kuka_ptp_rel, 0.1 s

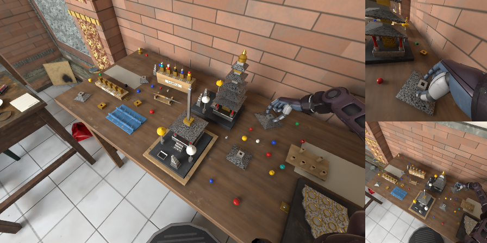R joints 52 65 -59 60 119 -53 -27, 528 -397 827, -7 42 -90, 99 17 0, 21, tips 13 16 105, 13 62 105, 5 36 63, -8 34 56, -18 33 50. Torso joints 612. Base. Head -4 51. Camera 126 -9 1327, 62 -4 -78, -7 -100 0

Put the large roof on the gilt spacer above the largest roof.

PTP_REL {A1 -0.12, A2 -0.08, A3 0.04, A4 -0.03, A5 -0.01, A6 0.10, A7 -0.05}
GRIP(20.3)
